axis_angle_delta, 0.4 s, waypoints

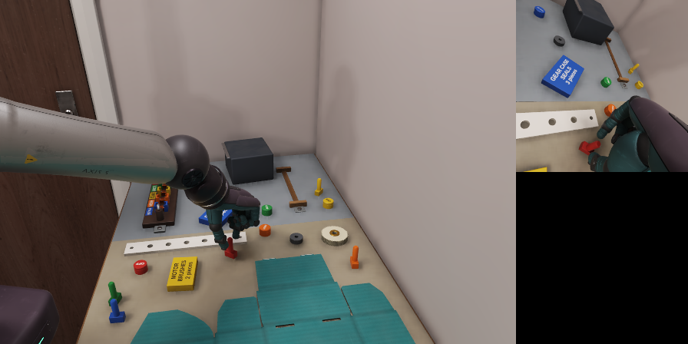R 440 291 44, 0 0 -100, 39 92 0, 11, tips 15 29 124, 15 65 125, 6 44 74, -10 40 66, -22 40 59. Base. Camera 605 -289 483, -16 88 -45, 99 17 -3

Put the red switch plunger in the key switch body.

position: 0.0 0.0 -0.5; gripper: 0.9; thumb: 0.0 0.2 0.0; index: 0.0 -0.2 0.0; middle: 0.0 0.0 0.0; ring: 0.0 0.0 0.0; little: 0.0 0.0 0.0
base: 0.0 0.0 0.0
